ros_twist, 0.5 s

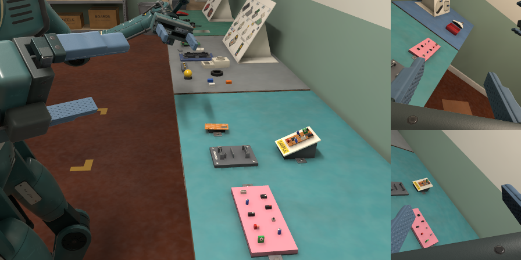R 264 -378 352, 86 51 -7, 36 -51 78, 110. L 464 143 260, 5 -99 -16, -94 -10 33, 76. Base. Camera 279 -791 494, 21 86 -46, 97 -23 1

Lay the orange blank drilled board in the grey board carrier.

right_twist: {linear: {x: -0.001, y: 0.000, z: 0.000}, angular: {x: -1.78, y: -1.05, z: 0.15}}
right_gripper: {position: 0.110}
left_twist: {linear: {x: 0.044, y: -0.025, z: -0.059}, angular: {x: 0.29, y: 0.09, z: 0.35}}
left_gripper: {position: 0.075}
cmd_vel: {linear: {x: 0.000, y: 0.000}, angular: {z: 0.000}}
